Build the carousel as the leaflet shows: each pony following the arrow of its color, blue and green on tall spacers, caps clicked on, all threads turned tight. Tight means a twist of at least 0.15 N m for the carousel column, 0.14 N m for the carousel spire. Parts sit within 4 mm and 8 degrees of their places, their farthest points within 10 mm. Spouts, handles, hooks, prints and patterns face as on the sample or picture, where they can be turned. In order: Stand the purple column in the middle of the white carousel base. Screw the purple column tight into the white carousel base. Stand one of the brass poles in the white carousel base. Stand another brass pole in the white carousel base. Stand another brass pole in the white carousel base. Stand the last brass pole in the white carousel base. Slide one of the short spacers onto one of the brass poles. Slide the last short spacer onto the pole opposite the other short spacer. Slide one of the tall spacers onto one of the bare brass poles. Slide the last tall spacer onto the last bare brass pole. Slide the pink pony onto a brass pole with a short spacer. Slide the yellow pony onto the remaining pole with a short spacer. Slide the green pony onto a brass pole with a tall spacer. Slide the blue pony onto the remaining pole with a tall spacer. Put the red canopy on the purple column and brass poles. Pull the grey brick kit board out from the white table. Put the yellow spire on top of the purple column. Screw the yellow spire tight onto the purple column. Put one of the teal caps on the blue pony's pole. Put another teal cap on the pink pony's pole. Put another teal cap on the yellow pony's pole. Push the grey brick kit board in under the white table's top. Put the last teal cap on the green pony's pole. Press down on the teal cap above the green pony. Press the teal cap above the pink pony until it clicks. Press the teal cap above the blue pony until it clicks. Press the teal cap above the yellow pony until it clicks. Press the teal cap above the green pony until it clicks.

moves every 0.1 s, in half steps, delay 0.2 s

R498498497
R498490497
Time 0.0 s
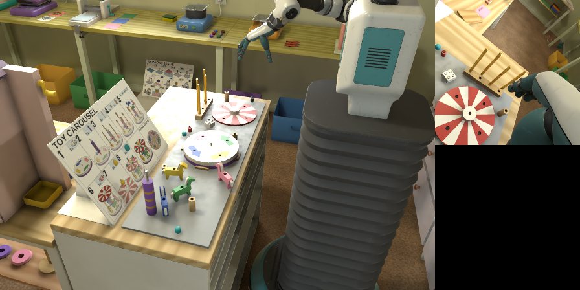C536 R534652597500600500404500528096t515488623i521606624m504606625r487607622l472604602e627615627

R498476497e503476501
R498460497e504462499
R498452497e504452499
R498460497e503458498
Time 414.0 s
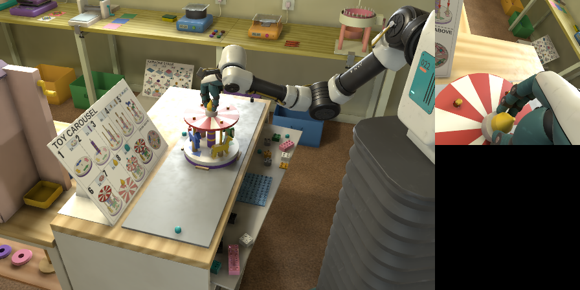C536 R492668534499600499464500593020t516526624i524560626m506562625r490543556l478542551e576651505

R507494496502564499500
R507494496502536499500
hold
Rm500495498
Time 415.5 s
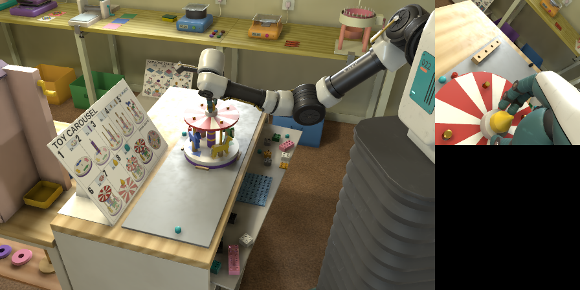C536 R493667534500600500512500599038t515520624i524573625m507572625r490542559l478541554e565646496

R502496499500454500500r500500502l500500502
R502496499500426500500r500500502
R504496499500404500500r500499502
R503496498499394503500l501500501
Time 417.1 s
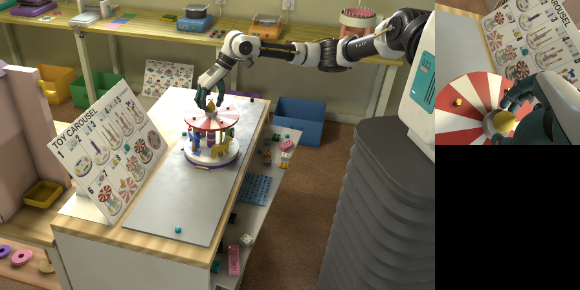C536 R493668534501600500421501439035t515522624i524572625m507572625r490541566l479539560e587627540

R501496494500412500500
R503496493500426500500
R504496495500450500500
hold
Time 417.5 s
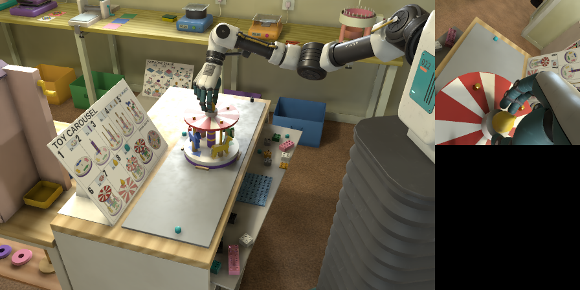C536 R493668534500600500472500404035t515522624i524572625m507572625r490541566l479539560e568626529

hold
R506496501503500501500
hold
hold
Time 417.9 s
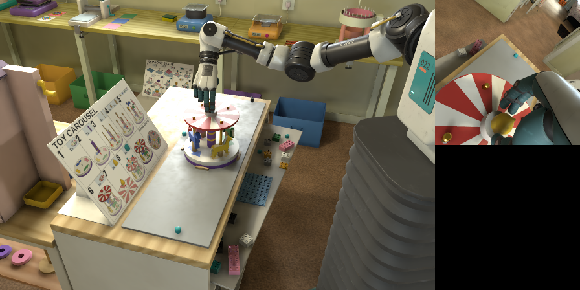C536 R493668534500600499488499401035t515522624i524572625m507572625r490541566l479539560e565625526

Rt500504500i500496500m500495500
R501496494
Rt500504500i500496500m500495500
Rt500504500i500495500m500495500
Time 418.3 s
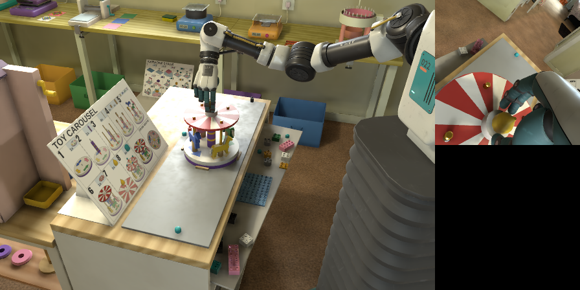C536 R493668534500600500488500401031t515523624i524570625m507569625r490541566l479539560e564625526

Rt500499500m500495500
Ri500495500m500495500
Ri500495500m500497500
Ri500495500m500500499
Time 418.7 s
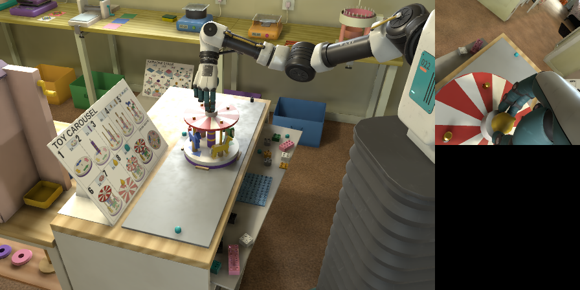C536 R493668534500600500488500401025t515524624i524564625m507564626r490541566l479539560e564625526

Ri500495500
Rt500504499i500499499m500497499
Rt500508499i499498499m499495499r500500498l500501498
Rt500506499m499496500r500500497l501500497
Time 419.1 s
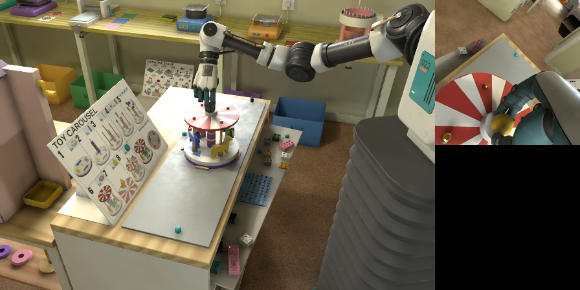C536 R493668533500600500488500401023t515523624i524560626m507563625r490541566l479539560e564625526

R503496501500512500500t500507499i499497499m500496499l501500497
R503496501500532500500i499496499r500500497l501501497
R503498501500558500500t500508499m500495498r500500497l501500498
R503498501500582500500t500509498i499495498l500500498
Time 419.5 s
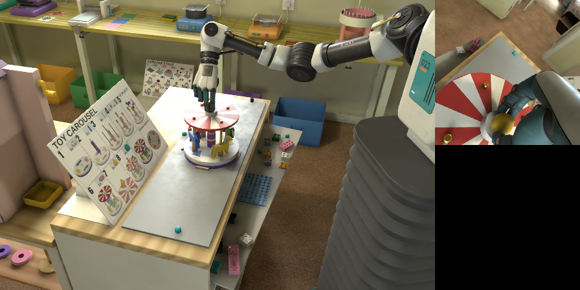C536 R493668533500600500478500402021t515525624i523561625m507562626r490540563l479539556e568626528

R504496502500592500500t501511498i499494498m499493497r500500497l500500498
R503496501500592500500l500500498
R503496501500588500500t501509498r500501497l500501498
R502496499499584503500i499493498l500501498
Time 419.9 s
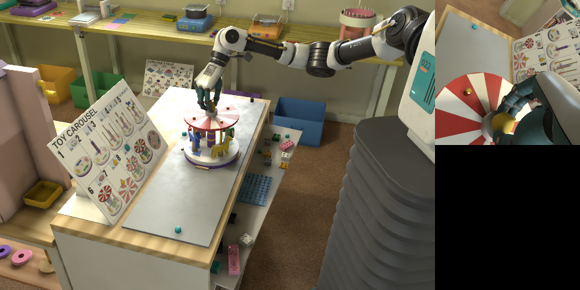C536 R493668534501600501426501432021t515526624i523562625m506562626r490540560l479540554e587628540

R503496498501584502500
R504496499500586500500t500509498r499501498l500501499
R504496499500592500500
R504496499500600500500
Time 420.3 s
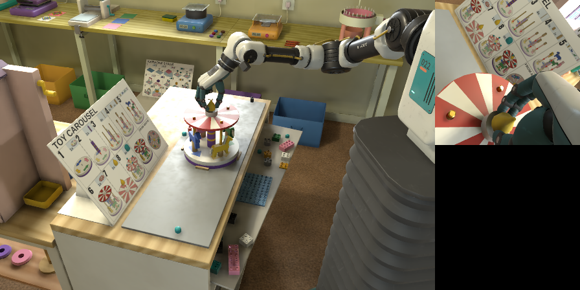C536 R492668534500600500401500487021t515526624i524562625m506563625r490541557l478541552e596631541

R504496499502608499500
R504496499502610499500m500492497r500501499
R504498499502610499500
R506498498502610499500
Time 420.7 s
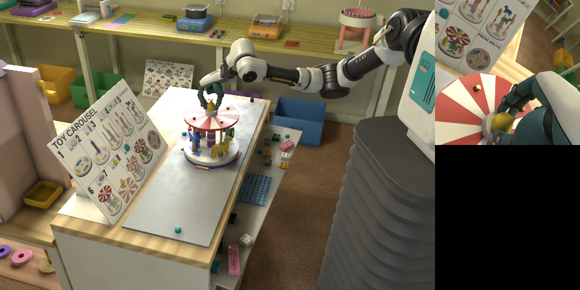C536 R492668534500600499418500557021t515526624i524562625m506562625r490542556l478541551e589647522

R506496498501610497500
R505496497501608497500
R507496496501588497500
R507496496502564499500
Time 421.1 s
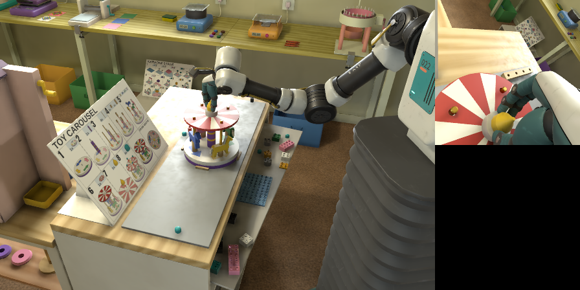C536 R492668534500600499482501598021t515526624i524561625m506562625r490543556l478541551e572649501

R507496496502536499500
hold
R504496495
hold
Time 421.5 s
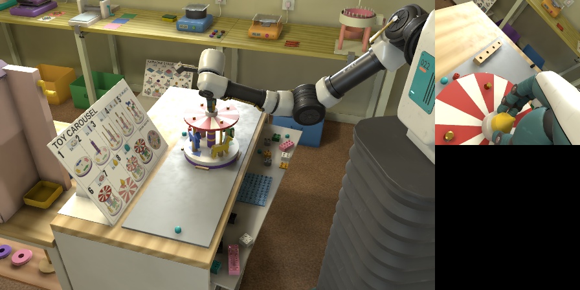C536 R493668534499600500511500599021t516526624i524561625m506562625r490543556l478541551e566646497

Rt499507499i499496499m500494498
Rt500502499i500499499m500498499
Rt500499500i500501500m500501500
Rt500497500i500503500m500503500
Rt500495500i500505500m500505500
Rt500494500i500510500m500509500r500500503l500499502
Rt500499500i500509500r500499504l501498505
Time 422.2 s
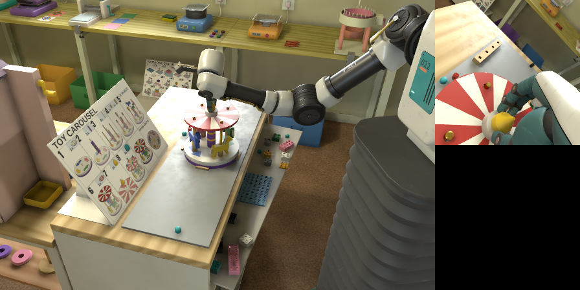C536 R493668534500600500512500599026t516524624i524564626m507565626r490543556l478541551e565646496

Rt499501500i500505500m500504500r500498507l500499504
R502496499500498500500i499500500r500499504
R502496499500480500500i500499500r500501503l500500502
R502496499500456500500i500499500r500500502
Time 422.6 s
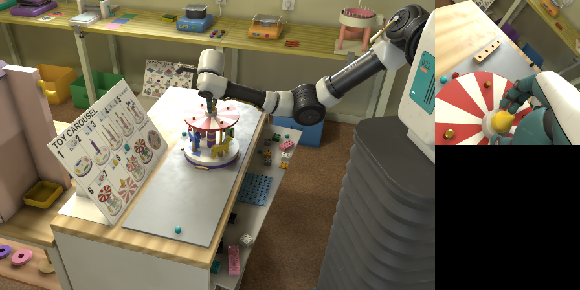C536 R493668534500600500511500599036t515521624i524573626m507572626r490541562l478540555e565646496

R503496498500426500500r500500502
R503496498500404500500l500500502
R502496499501392502500r500500502
R502496499501390502500
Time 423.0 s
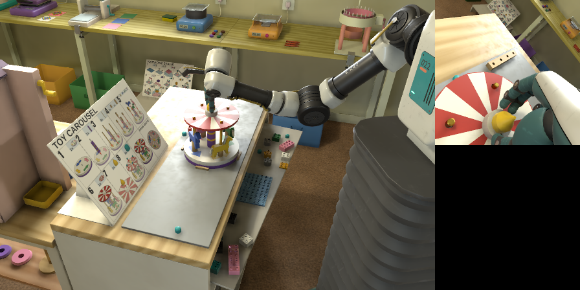C536 R493668534501600500473500596035t515522624i524572626m507572626r490541564l478540557e576651504

R501496497498390501500r500499501l501500501
R502496496498392501500
R501494494498394501500
R501494494498396501500
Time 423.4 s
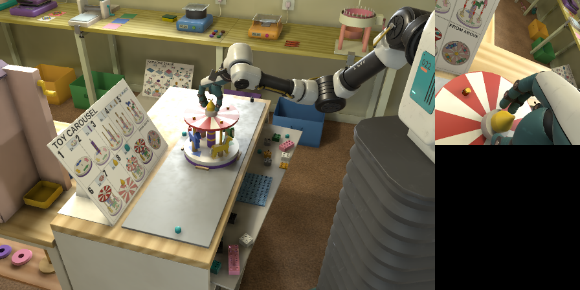C536 R493668534501600501413500549035t515522624i524572626m507572626r490541566l478540559e592644528

R501494497498404501500
R500496500498412501500
R497496499498416501500
R499496498498416501500
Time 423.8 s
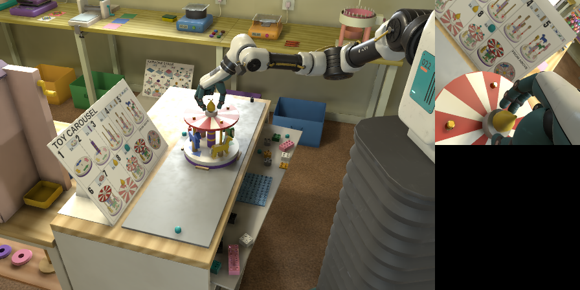C536 R493668534501600501402501479035t515522624i524572626m507572626r490540566l479540559e595629543

R499496498500416500500
R501496497500412500500
R502498496500406500500
R502496496500410500500
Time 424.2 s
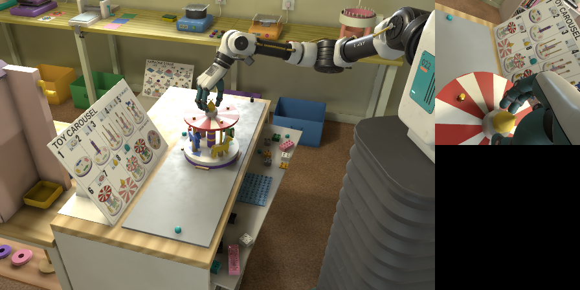C536 R493668534500600501432501427035t515522624i524572626m507572626r490540566l479540559e583628538

R501496494500426500500
R503496493502452499500
R505496497502478499500
hold
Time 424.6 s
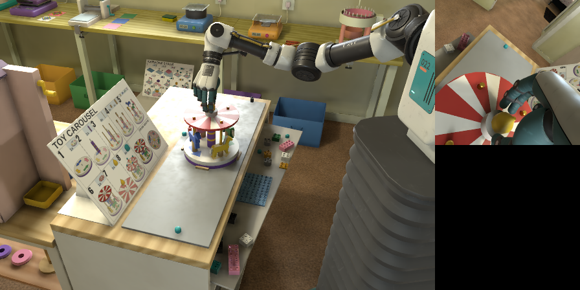C536 R493668533500600499483499402035t515522624i524572626m507572626r490540566l479540559e565626526

hold
hold
Rt500505500i500495500m500494500
R502496499500504500500
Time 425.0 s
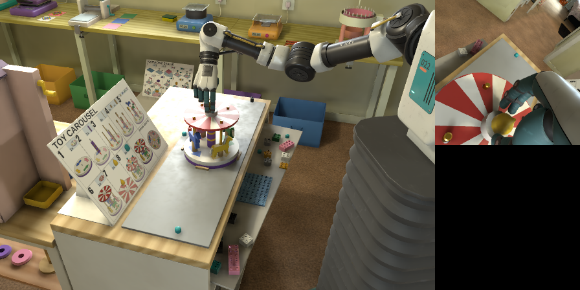C536 R493668534500600500488500401035t515522624i524572626m507572626r490540566l479540559e564625526

R503496501500522500500t500505500i500494500m500494500
R503496501501544502500t500499500i500494500m500494500
R504496502501570502500i500494500m500494500
R504496499500590500500i500494500m500499500
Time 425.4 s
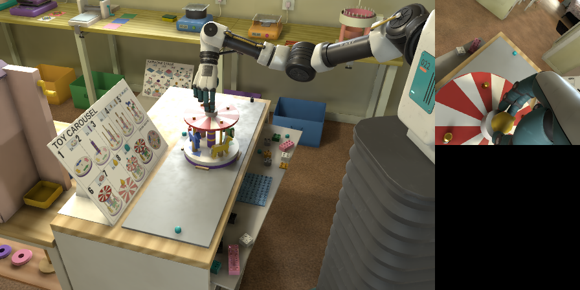C536 R493668534500600500478500403025t515526624i524566626m507566626r490540566l479540559e570627529

R504496499500592500500t500505499i499498499m500497498
R503496501500588500500t501510498i499496498m499495497r500500498l500500498
R501496502499584503500t501513498i499495498m499492497r500500497
R501496502499584503500t501510498i499494498l501500497
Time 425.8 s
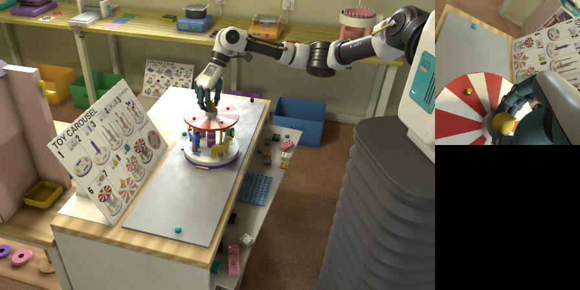C536 R493668534501600501426501432023t515526624i524564626m507566626r490540566l479540559e589628541

R501496502501584502500t500509498r500500497
R500496500500590500500i498493498r500500497l501501498
R500496500500596500500l500500498
R501496502500602500500t499508498r500500497l500500498
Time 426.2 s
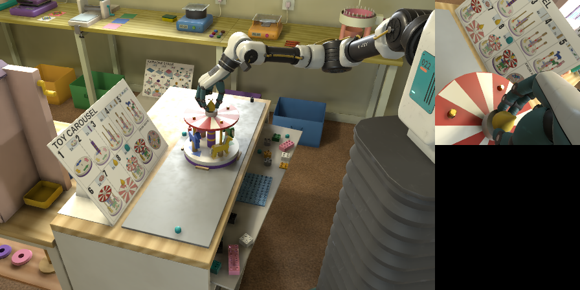C536 R493668534500600500401500487021t516529624i524564626m506565626r490540562l479540556e596632540

R501496502502608499500
R503496501502610499500t498509498i499493498r500501497l500501498
R503496501502608499500
R506496501502610499500
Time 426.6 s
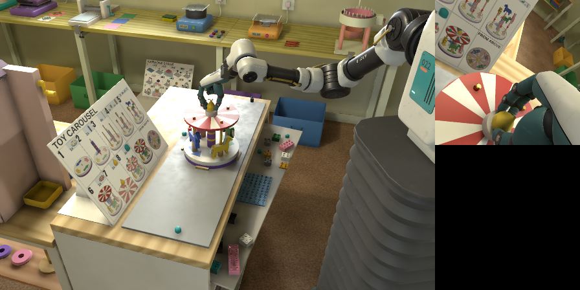C536 R493668534500600499418501557021t516528624i524564626m506564626r490540559l479540554e587648519

R506496501503610498500t498510497i499494498r500501498l500501498
R506496501503598498500
R506496498503576498500
R507496500502548499500m500495498r499502499
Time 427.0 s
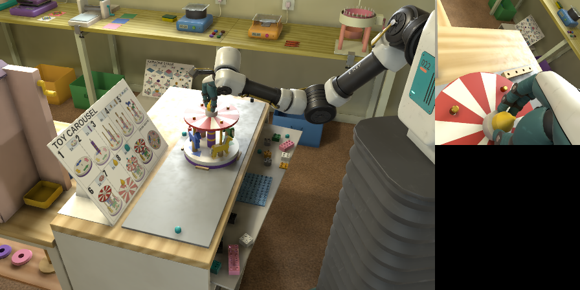C536 R492668534500600499483501599021t515528624i524563625m506564626r490541557l478541551e570649500

hold
R506494498500504500500
hold
hold
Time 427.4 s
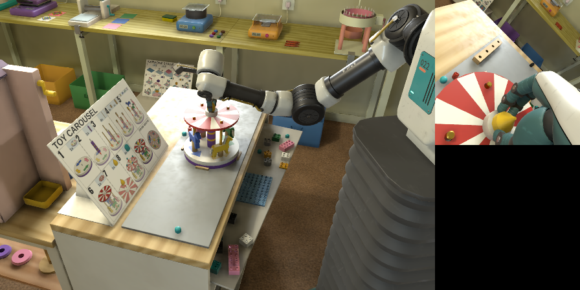C536 R493668534500600500512500599021t515527624i524563625m506564626r490543556l478542551e565646496

Rt499505499i499497499m500497499
Rt500499500i500499500m500499500
Rt500498500i500502500m500502500
Rt500496500i500504500m500504500
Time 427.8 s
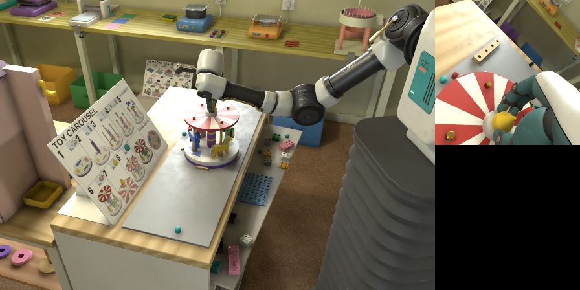C536 R493668534500600500513500599022t515527624i525564625m506564626r490543556l478542551e565646496

R503496501t500494500i499507500m500508500r500499502l500499501
Ri499507500r501496503l501497503
Rt500498500i499504500m500504499r500499505l501498505
Ri500501500r500499504
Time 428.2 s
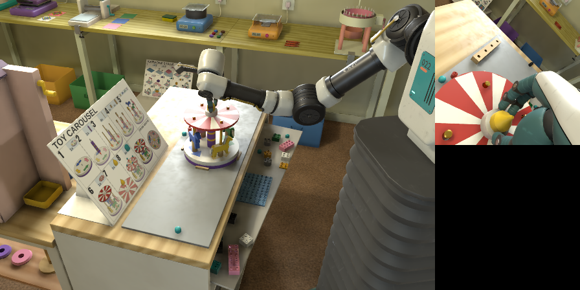C536 R493668534501600500512500599034t515522624i524571626m506571626r490541557l478540552e565646496

R502496499500488500500i500499500r500501505l500500502
R502496499500468500500r500499505l500501503
R503496498500440500500
R503498498501414502500r500500502l500500503
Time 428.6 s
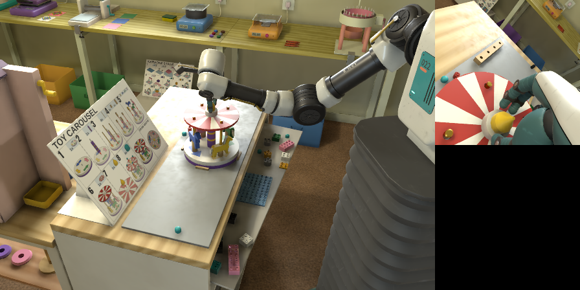C536 R493668534501600500502500600035t515521624i524572626m506572625r490541563l478539556e567647498

R503496501501398502500r500500501
R502496499498392501500
R501494497498392501500
R501496497498392501500l501500501
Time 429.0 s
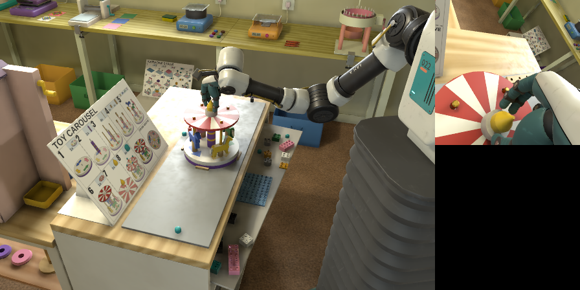C536 R493668535501600500438500578035t515521624i524571625m506572625r490540566l478539559e583650513

R501496494498392501500
R501496494498394501500
R499494496498400501500
R499494498498408501500
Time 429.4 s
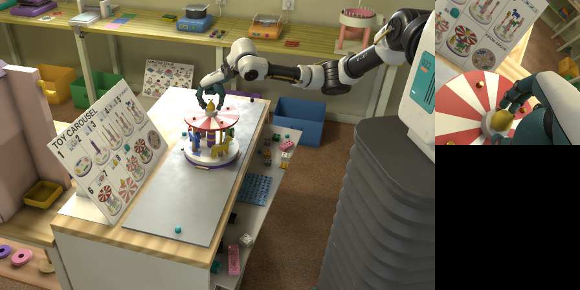C536 R493668534501600501401501512035t515521624i524571625m506572625r490540566l479539560e595637536

R499496498498414501500
R500496500498418501500
R500496500498418501500
R501496497500414500500
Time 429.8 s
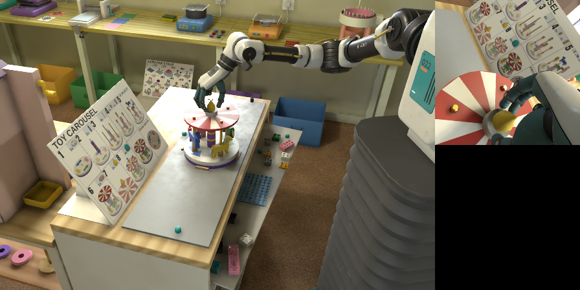C536 R493668534501600501413501451035t515521624i524571625m506572625r490540566l479539560e592627542

R501496497500408500500
R499496496500406500500
R501496494500418500500
R503496493500438500500
